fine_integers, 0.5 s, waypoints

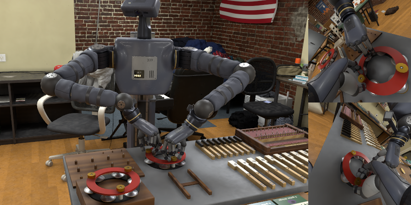R 452 3 48, 0 -1 -100, 23 97 -1, 28, tips 15 25 125, 23 69 126, 7 68 125, -10 41 65, -22 40 58. L 530 96 48, 0 1 -100, -12 99 1, 28, tips 15 -25 124, 24 -68 125, 6 -68 125, -10 -41 63, -22 -39 59. Base. Camera 1655 -98 584, -96 9 -27, 9 100 3
45212,302,4837,3684,31170,-148,2839,1489,2509,12460,2333,6855,12551,658,6841,12532,-981,4101,6524,-2174,3971,5818,53003,9626,4786,-1899,31330,89,2822,1540,-2504,12450,2389,-6808,12523,618,-6844,12511,-952,-4069,6332,-2159,-3944,5892,0,0,0

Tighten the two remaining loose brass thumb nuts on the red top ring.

45223,301,4823,-4889,31036,-50,2862,1501,2490,12463,2379,6820,12549,659,6848,12529,-981,4004,6589,-2118,3870,5972,52899,9612,4725,-10197,29726,96,2813,1568,-2540,12448,2387,-6751,12522,615,-6785,12506,-952,-4066,6570,-2131,-3964,5950,-4,-5,-1
